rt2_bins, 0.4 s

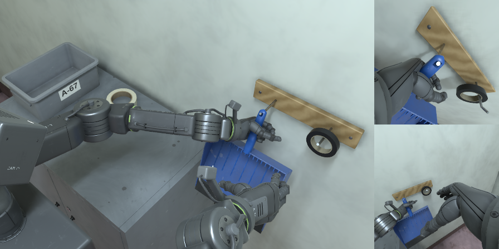R 383 -272 419, 56 55 -61, 71 -70 3, 81, tips 13 -10 103, 18 89 104, 3 90 105, -11 90 102, -24 88 86. L 670 -191 245, 34 -92 -17, -82 -38 42, 0, tips 12 -12 104, 16 -23 86, 8 -19 65, -7 -25 57, -14 -18 61. Camera 9 -438 986, 53 44 -73, 64 -77 0

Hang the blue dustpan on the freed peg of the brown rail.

0 128 128 128 128 128 128 0 128 128 128 128 128 128 128 128 128 128 128 128 128 128 128 136 129 128 130 93 127 254 128 128 128 128 128 128 128 128 128 128 128 128 128 128 128
